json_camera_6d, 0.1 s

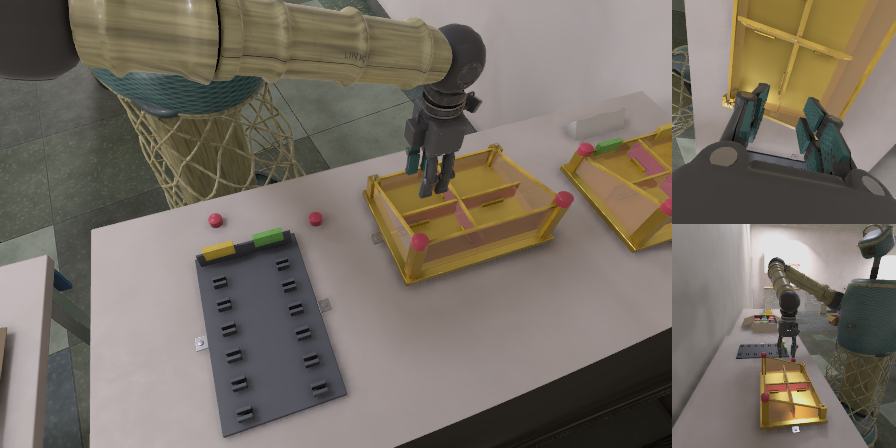R 162 -87 761, 3 59 81, 31 77 -56, 47. Base. Camera 736, -1 -58 -82
{"arm": {"position": [0.162, -0.087, 0.761], "rotation": [0.952, -0.262, 0.159, 0.305, 0.767, -0.564], "gripper": 0.047}, "base": [0.000, 0.000, 0.000]}

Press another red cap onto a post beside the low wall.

{"arm": {"position": [0.108, -0.083, 0.775], "rotation": [0.952, -0.258, 0.165, 0.306, 0.772, -0.558], "gripper": 0.047}, "base": [0.000, 0.000, 0.000]}
